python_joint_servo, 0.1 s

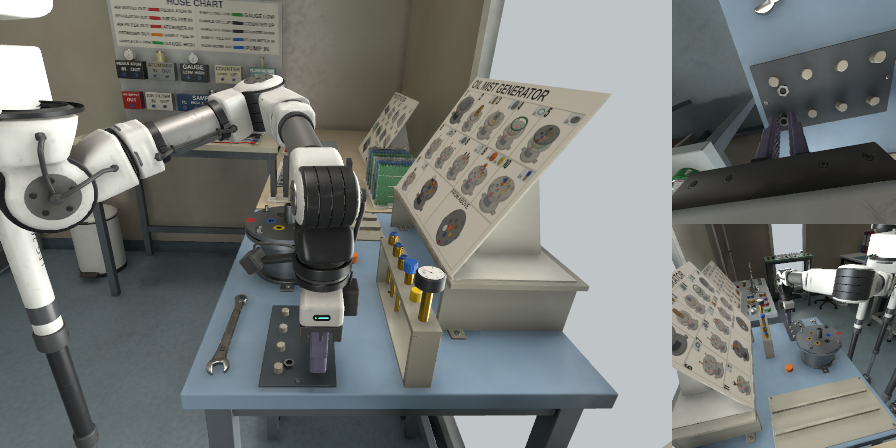R joints -31 106 91 124 77 80 -78, 582 -206 877, 0 0 -100, 22 98 0, 12. Torso joints 576. Camera 485 -579 1237, 26 88 -40, 96 -26 5
arm.servo_j([-0.546, 1.850, 1.596, 2.156, 1.348, 1.398, -1.369])
arm.gripper.move(0.012)
torso.move(0.576)

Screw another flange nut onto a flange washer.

arm.servo_j([-0.568, 1.882, 1.550, 2.151, 1.296, 1.419, -1.417])
arm.gripper.move(0.009)
